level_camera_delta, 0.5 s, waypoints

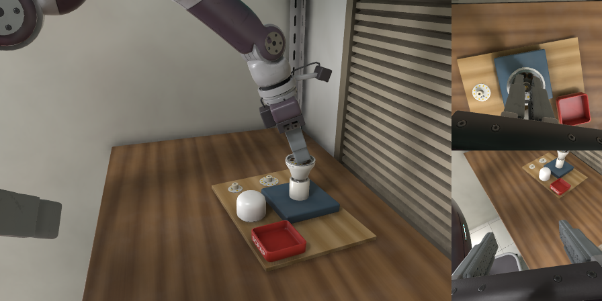R -199 167 253, 25 63 73, 97 -13 -22, 94. L 135 307 664, 34 94 0, -2 1 -100, 12. Camera 434, -2 41 91, 100 4 0

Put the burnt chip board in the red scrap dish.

R500500500500500500500 L500496500500500500488
